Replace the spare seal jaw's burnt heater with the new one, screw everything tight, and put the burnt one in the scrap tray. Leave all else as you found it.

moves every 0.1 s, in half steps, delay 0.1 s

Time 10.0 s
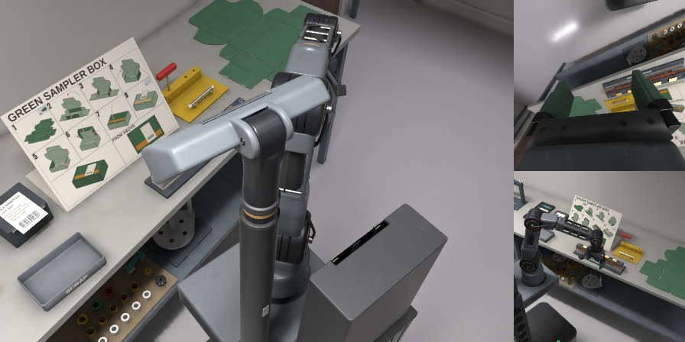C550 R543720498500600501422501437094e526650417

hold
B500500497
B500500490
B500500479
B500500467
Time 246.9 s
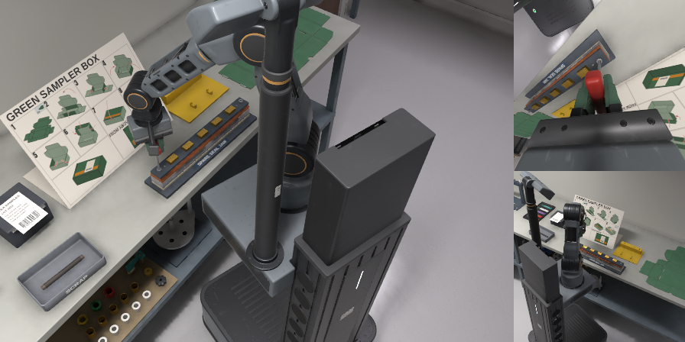C550 R444751481500600500409500458017e511651467

hold
R500506500500528500500
R500506500500554500500
R500506500500564500500
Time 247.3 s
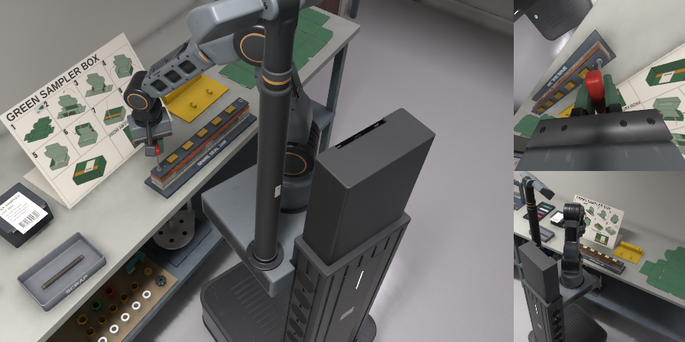C550 R444751481500600500404500471017e511651467

R500506500500564500500
R500506500500566500500
R500506500500570500500
R498506501500570500500
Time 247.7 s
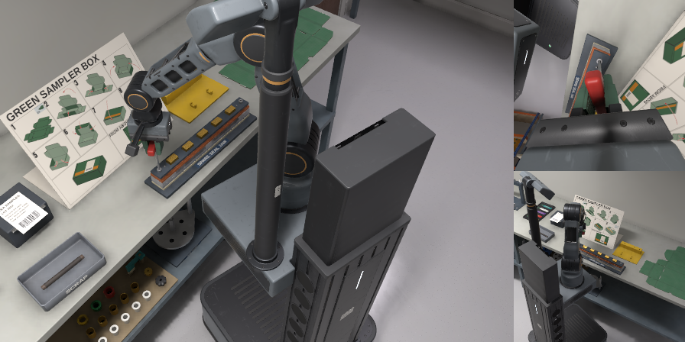C550 R444751481500600500401500514017e511651467

R498506501499568498500
R498506501499552498500
R498506501500538500500
R498506501500532500500
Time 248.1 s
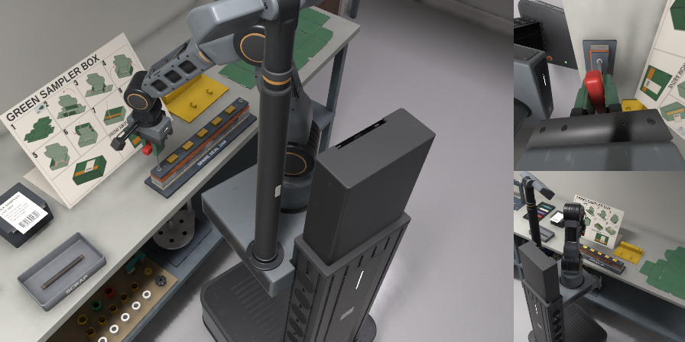C550 R444751481500600500412500547017e511651467

R498506501500532500500
R498500501500492500500
R498500501500484500500
hold
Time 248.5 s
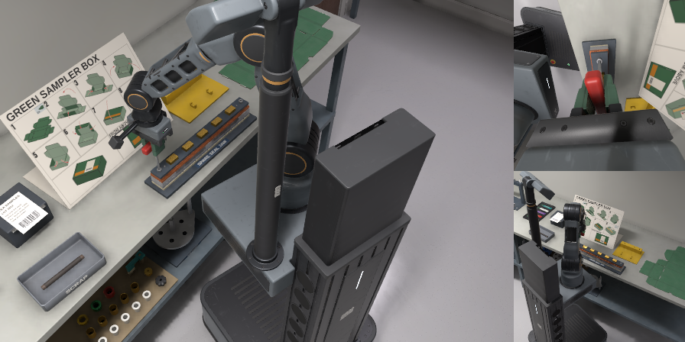C550 R444751481500600500415500553017e511651467

R500500500
hold
R500496500
R500486500
R501478504500496500500
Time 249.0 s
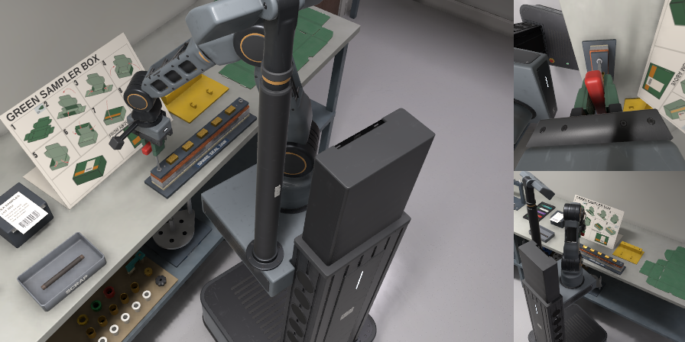C550 R444751481500600500414500551017e511651467

R504474509500486500500
R508476525500470500500
R513480549498448501500
R518486573498428501500
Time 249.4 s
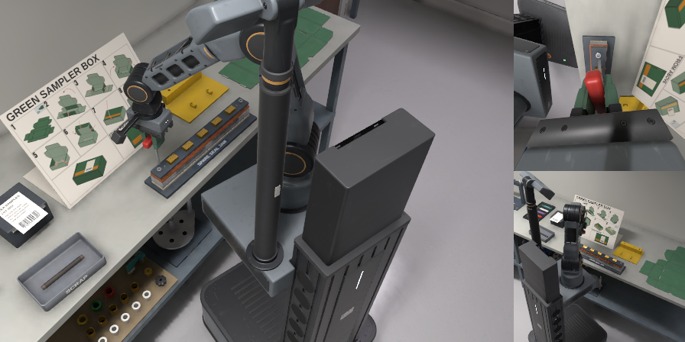C550 R445746483500600501409500541017e514650467

R519492593500412500500
R517496603502402499500
R511498605502398499500
R507500607500396500500
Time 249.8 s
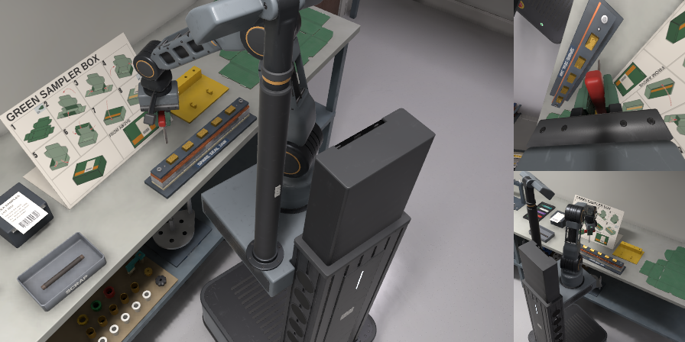C550 R448744502499600500402499480017e515650471

R504502608500396500500
R498504610500396500500
R493506608502398499500
R488508608503398501500
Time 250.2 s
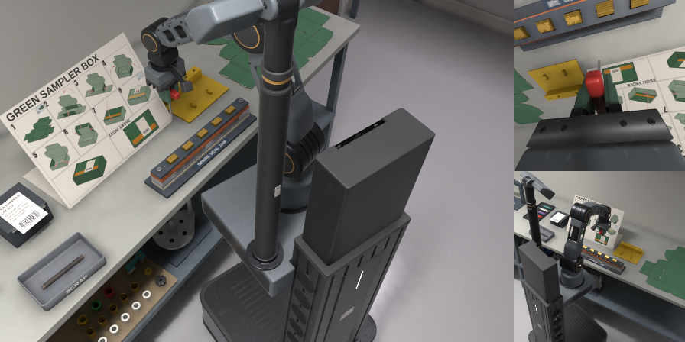C550 R449744525500600499443499418017e509653480

R484510607501396502500
R480512607500396500500
R474514605503398501500
R471516597501404502500
